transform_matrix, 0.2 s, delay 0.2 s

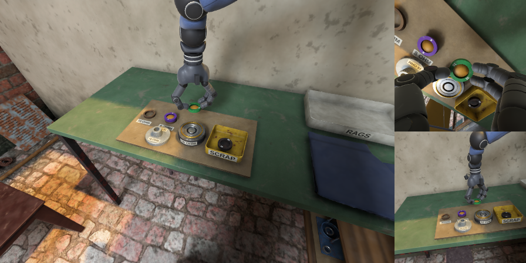R 680 5 90, 0 1 -100, 29 -96 -1, 41, tips 0 -32 160, 15 32 160, -15 32 161. Camera 137 -4 493, 71 -1 -71, -1 -100 0
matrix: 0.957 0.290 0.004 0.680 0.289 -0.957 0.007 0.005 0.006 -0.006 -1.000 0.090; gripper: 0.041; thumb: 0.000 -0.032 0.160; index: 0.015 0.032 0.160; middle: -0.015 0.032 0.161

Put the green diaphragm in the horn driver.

matrix: 0.882 0.471 -0.008 0.600 0.471 -0.882 0.003 0.013 -0.006 -0.006 -1.000 0.082; gripper: 0.027; thumb: 0.000 -0.025 0.157; index: 0.015 0.027 0.158; middle: -0.015 0.027 0.158
